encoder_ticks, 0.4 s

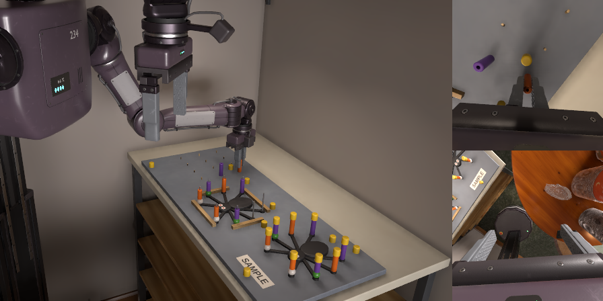R joints -24 146 43 102 -81 49 140, 454 -233 498, 0 0 -100, 0 -100 0, 110. L joints 18 15 38 67 28 -90 87, 420 575 49, 0 0 -100, 42 91 0, 12. Torso joints 842. Base. Camera 694 -865 745, -20 89 -40, 97 24 4
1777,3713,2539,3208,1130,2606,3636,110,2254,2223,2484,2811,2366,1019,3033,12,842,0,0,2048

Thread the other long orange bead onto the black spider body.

1778,3712,2539,3209,1130,2606,3636,110,2234,2240,2445,2888,2391,937,3042,0,842,0,0,2048
